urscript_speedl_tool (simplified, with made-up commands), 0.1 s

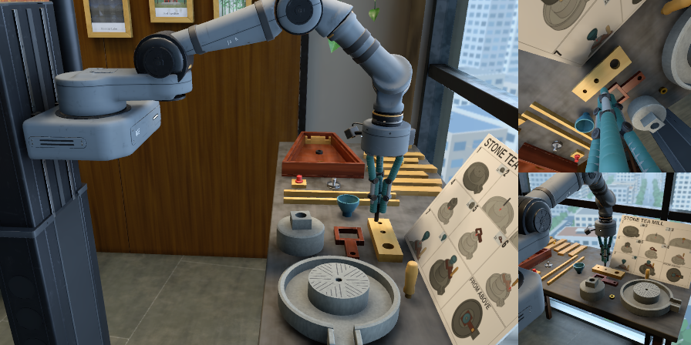R 273 456 938, 0 100 0, -8 0 -100, 8. Base. Camera 545, 0 37 93, 100 0 0

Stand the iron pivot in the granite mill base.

speedl(in_tool([-0.094, 0.217, -0.043, 0.00, 0.00, 0.00]), a=5)
rq_move(255)
set_base([0.000, 0.000, 0.00])
